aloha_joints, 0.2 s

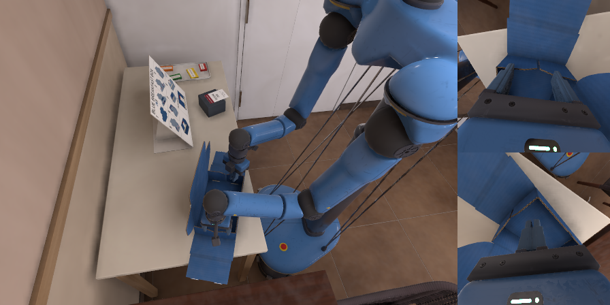R joints -36 6 106 3 -107 -10, 397 32 107, 4 9 -99, -73 68 3, 4. L joints 4 7 101 0 -109 -104, 467 240 85, -1 1 -100, 98 -18 -1, 77. Torso joints 715. Base. Camera 455 564 1002, -3 -59 -80, -100 2 3
[0.063, 0.119, 1.765, -0.006, -1.900, -1.817, 0.82, -0.635, 0.112, 1.845, 0.048, -1.870, -0.169, 0.04, 0.715, 0.000, 0.000, 0.000]

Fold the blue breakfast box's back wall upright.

[0.068, 0.115, 1.735, -0.002, -1.862, -1.822, 0.82, -0.562, 0.075, 1.890, 0.041, -1.895, -0.087, 0.00, 0.714, 0.000, 0.000, 0.000]
